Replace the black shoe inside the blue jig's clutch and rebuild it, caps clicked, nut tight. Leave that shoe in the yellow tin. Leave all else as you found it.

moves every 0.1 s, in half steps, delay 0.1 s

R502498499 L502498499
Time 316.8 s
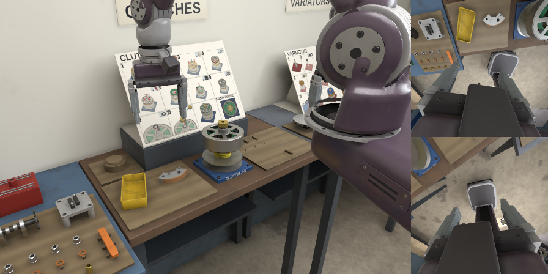C527 R579574435500600500596500529094e608458409 L473569409500600500596500529094e511460380

B502501505
B509505518
L502498499 B517511536
B524516551
B529519561
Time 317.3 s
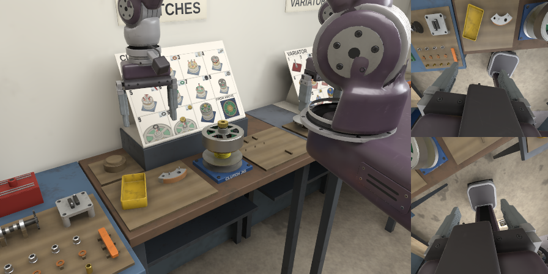C527 R566573437499600500593501537094e596458414 L463568401500600500593500538094e503460376

B532521566
B530521564
B526518556
B520513544
B513508527
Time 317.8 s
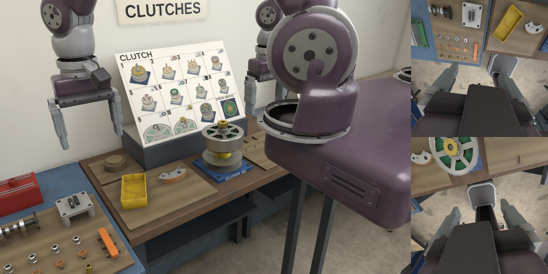C527 R535574438500600500583500555094e572458421 L441569382501600500583499555094e487460366

hold
hold
hold
hold
hold
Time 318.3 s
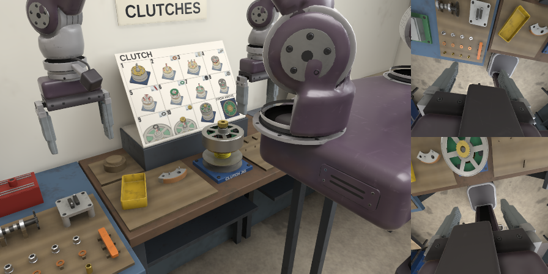C527 R532573437499600500582500558094e566458422 L439568378500600500582500558094e484460364

hold
hold
hold
R501500504500510500460
R494504509500524500460
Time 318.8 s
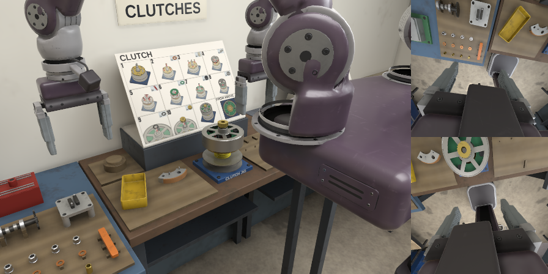C527 R531573437500600500582500557093e566458422 L439569378500600500582500558094e484460364

R485512516500544500465
R478516524500564500500
R473518530501578502500
R471520532501584502500
R470522533501586502500
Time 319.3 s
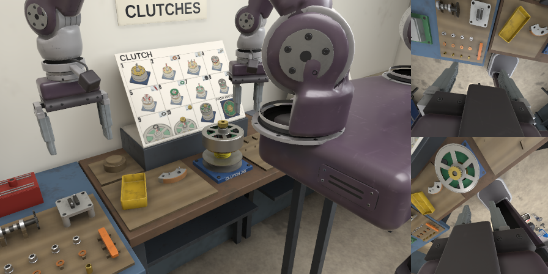C527 R525577444500600500600500507044e562463426 L438569378500600500582500558094e484460364

R470522533502588499500
R470520533503586500500
R470520533501586502500
R471522534501588502500
R471522534501586502500
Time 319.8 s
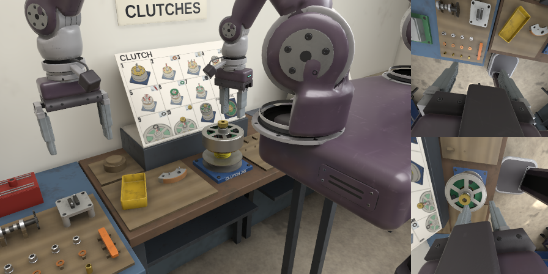C527 R515584454501600500568499427044e554474433 L439569378500600500582500558094e484460364

R474518529503574500500
R480514523503562500500
R486508515501544502500
R492504509501526502500
R498500504501512502500
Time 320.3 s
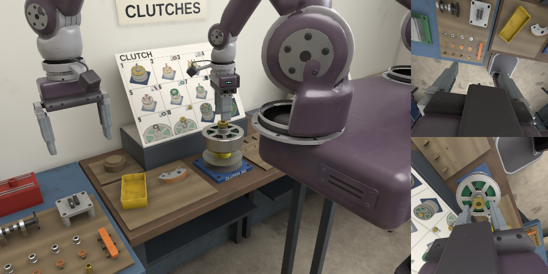C527 R510588459501600500525500403044e551479436 L439569378500600500582500558094e484460364

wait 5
R504498499
hold
R504498499
hold
hold
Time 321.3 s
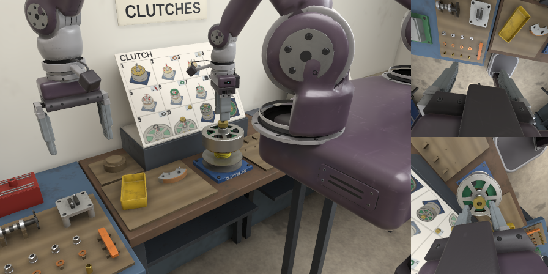C527 R510588459500600501522500403044e551480436 L439569378500600500582500558094e484460364

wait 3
R506504501
R506512501
R504524502
R503530500
R504526499
R504514499
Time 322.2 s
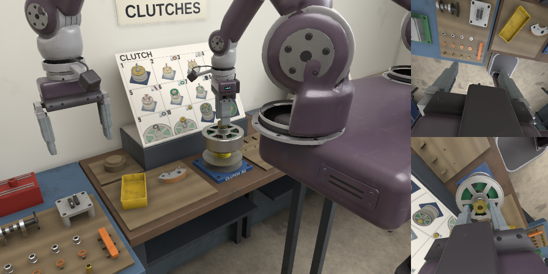C527 R510593460500600500522500403044e549483437 L439569378500600500582500558094e484460364

R504506499
hold
hold
R502498499500500500460
R502498499500500500460
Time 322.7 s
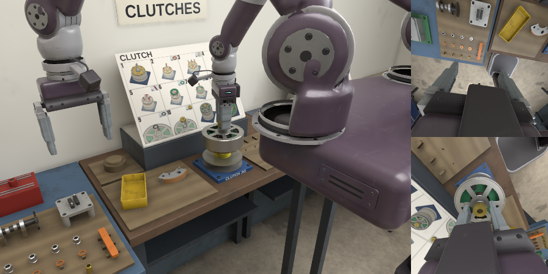C527 R510595460500600500522500403044e549484438 L439569378500600500582500558094e484460364

R503498500500500500460
R503498500500500500490
R503498500500500500490
R503498500500500500490
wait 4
R503498500500454500500
R503498500498408501500
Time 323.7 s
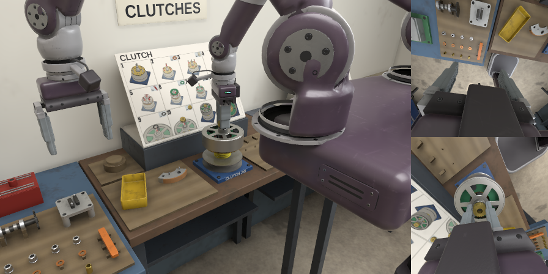C527 R510595460501600500526500403029e549484438 L439569378500600500582500558094e484460364

R503498500498390501500
R503498500498388501500
R503498500498388501500
R503498500497390500500
R503498500497390500500
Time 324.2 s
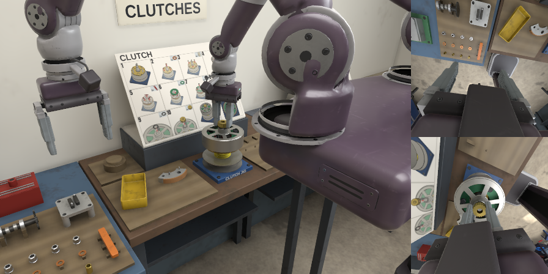C527 R510595460500600501596500471029e549484437 L439569378500600500582500558094e484460364

R503498500497388500500
R503500500497388500500
R503500500498390501500
R503500500498390501500
R503500500498390501500
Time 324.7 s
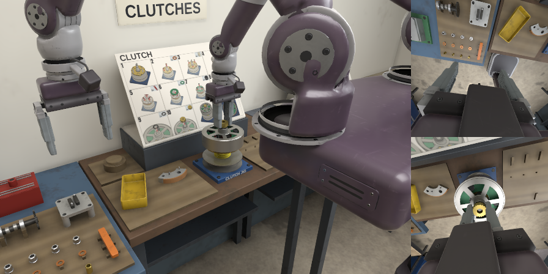C527 R510595460499600500575500567029e549484438 L439569378500600500582500558094e484460364

R503500500498390501500
R504500499497390500500
R504500499497388500500
R504500499497390500500
R503500500497390500500
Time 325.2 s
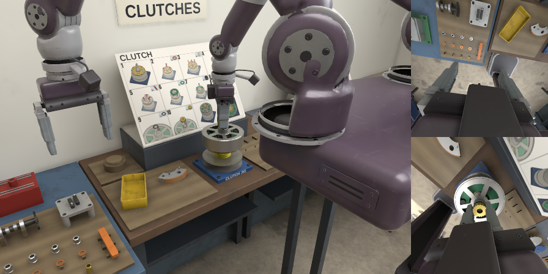C527 R510595460499600500481500598029e549484438 L439569378500600500582500558094e484460364

R504500502497388500500
R504500502497388500500
R504500502499390498500
R504500502500390500500
R504500502500388500500
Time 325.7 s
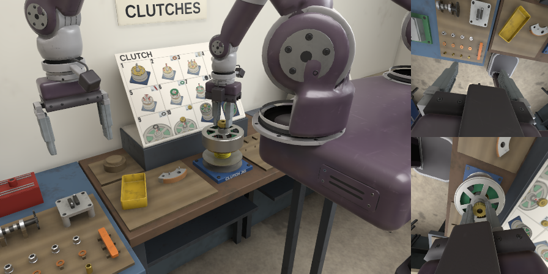C527 R510595459500600500406500535029e549485438 L439569378500600500582500558094e484460364

R504500502499388498500
R504500502499390498500
R504500502499390498500
R504500502500396500500
R503500500500436500500
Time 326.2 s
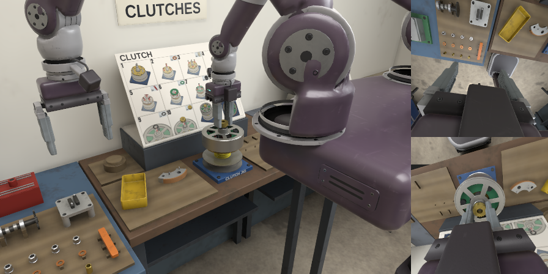C527 R510595460500600500427500431029e549485437 L439569378500600500582500558094e484460364

R501502502500476500500
hold
hold
R501502502500502500510
R501502502500502500509
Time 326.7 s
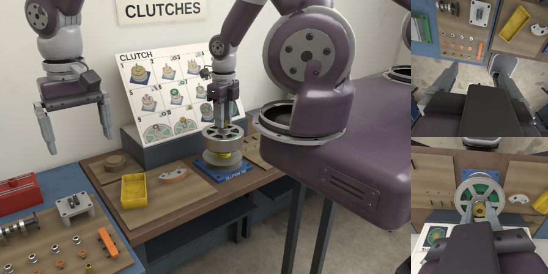C527 R510595460500600500435500424029e549485437 L439569378500600500582500558094e484460364

hold
R503498500
R504496499500506500500
R503496498500544500500
R503498498500584500500
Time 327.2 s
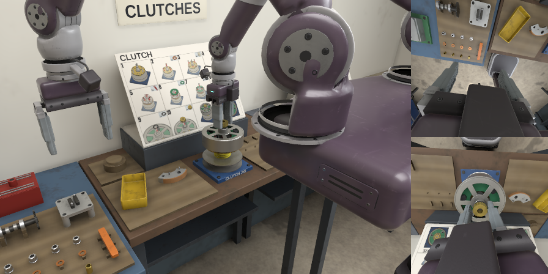C527 R510595460501600500425501433038e549485438 L439569378500600500582500558094e484460364

R503500500500602500500
R503498500500606500500
R502498499500604500500
R503498498502606499500
R504498499502606499500
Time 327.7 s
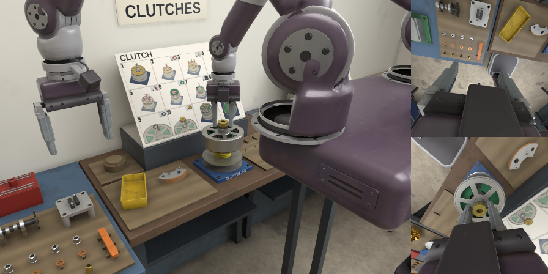C527 R510595460500600499401500514038e549485438 L439569378500600500582500558094e484460364

R503498500500604500500
R503498500500606500500
R502498499500606500500
R502498499502606499500
R503498500502606499500
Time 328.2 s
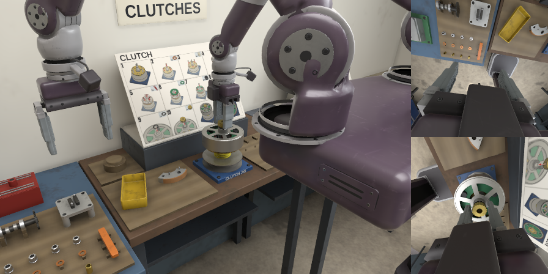C527 R510595460500600499456501590038e549485438 L439569378500600500582500558094e484460364

R503500500500606500500
R503500500501606502500
R503498500502606499500
R502498499500606500500
R502498499500606500500
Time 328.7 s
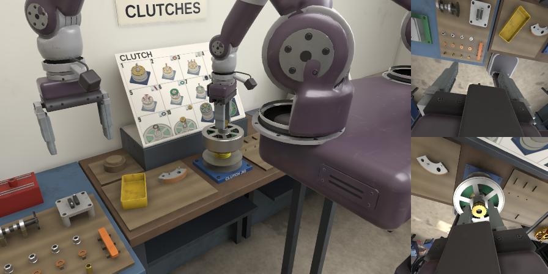C527 R510595460500600500559500581038e549485438 L439569378500600500582500558094e484460364

R504498499500606500500
R504498499502606499500
R503498500503606500500
R502498499501604502500e494496502 Le498504501
R502498499500606500500
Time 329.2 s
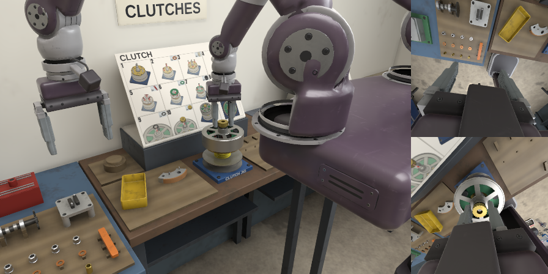C527 R510595460500600501600500496038e549484438 L439569378500600500582500558094e484460364

R503500500500606500500
R503500500500606500500
R503498500501606502500
R503498498503604500500
R503498498502606499500
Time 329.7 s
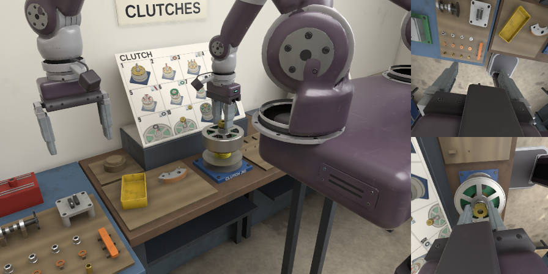C527 R510595460500600501553500415038e549484438 L439569378500600500582500558094e484460364

R502496499500600500462
R503496500500562500500
R503496500500522500500
hold
hold
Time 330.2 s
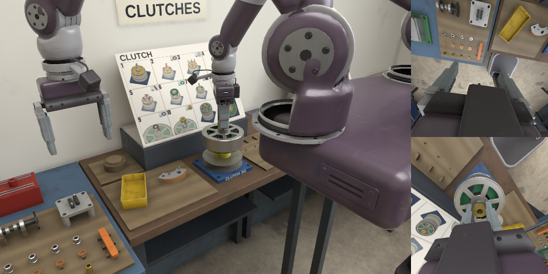C527 R510595460501600500507500400029e549485438 L439569378500600500582500558094e484460364

hold
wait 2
R501496502501456502500
R501496502501412502500
R501496502498396501500
R501496502498394501500
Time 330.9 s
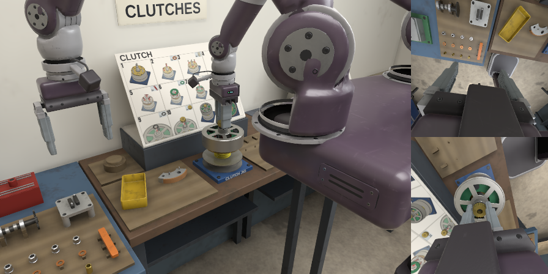C527 R510595460501600501547500412029e549485438 L439569378500600500582500558094e484460364

R503496500498394501500
R503496500498394501500
R502496499498394501500
R502496499498394501500
R503496500497394500500
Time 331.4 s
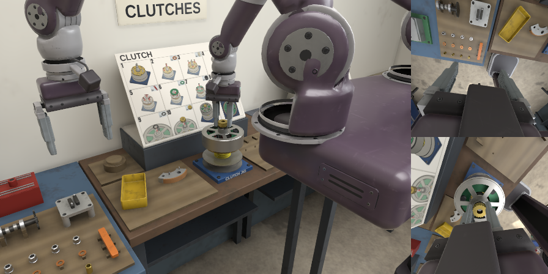C527 R510595460500600501600500499029e549484437 L439569378500600500582500558094e484460364

R503496500497394500500
R503496500497394500500
R503496500498392501500
R504496499498392501500 L503498500
R504496499498394501500
